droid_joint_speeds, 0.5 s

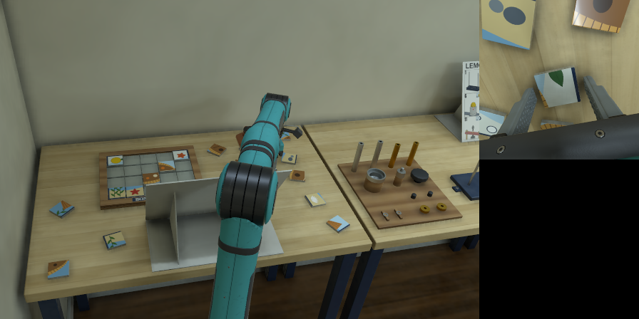R joints 14 14 92 0 73 -117, 773 -181 17, 0 0 -100, -98 -22 0, 65. Base. Camera -489 56 1010, 79 -9 -61, -6 -100 7

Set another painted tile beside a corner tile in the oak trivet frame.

[0.00, 0.00, 0.00, 0.00, 0.01, 0.00, 0.64, 0.000, 0.000, 0.000]
